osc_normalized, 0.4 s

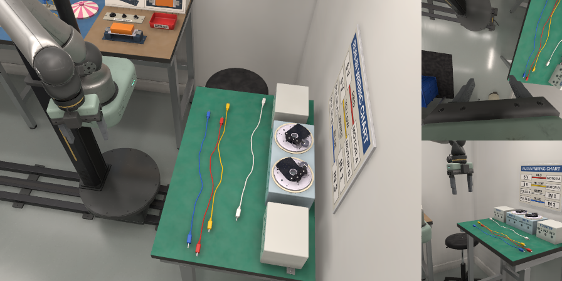R 217 -373 319, 7 -4 -100, 97 24 5, 78. Camera 616 -885 1042, -9 60 -79, 99 16 0

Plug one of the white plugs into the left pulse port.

[0.278, 0.306, -0.067, 0.159, 0.032, -0.127, 0.39]
